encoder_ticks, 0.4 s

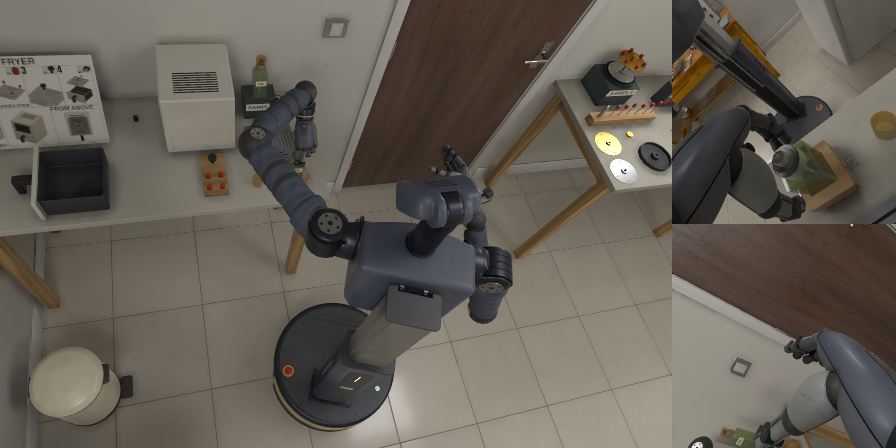R joints -1 22 -11 144 20 -44 106, 467 -96 1171, 44 89 10, 90 -43 -11, 96, tips 15 -12 123, 21 106 124, 4 106 125, -13 107 122, -28 104 102. L joints 89 50 -100 73 117 -108 -138, 482 350 992, -1 0 -100, 95 30 -1, 61, tips 10 -3 123, 23 -79 126, 7 -78 126, -10 -41 64, -22 -40 58. Torso joints 752. Base. Camera -514 316 2351, 49 -9 -87, 15 -97 18
2041,2301,1927,3682,2279,1549,3255,96,15,-12,123,21,106,124,4,106,125,-13,107,122,-28,104,102,3060,2618,906,2876,3375,820,474,61,10,-3,123,23,-79,126,7,-78,126,-10,-41,64,-22,-40,58,752,0,0,2048

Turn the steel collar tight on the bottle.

2042,2300,1926,3680,2279,1550,3254,96,15,-12,123,21,106,124,4,106,125,-13,107,122,-28,104,102,3043,2659,938,2884,3432,889,635,47,15,-16,124,23,-78,125,7,-78,126,-10,-41,65,-21,-40,59,753,0,0,2048
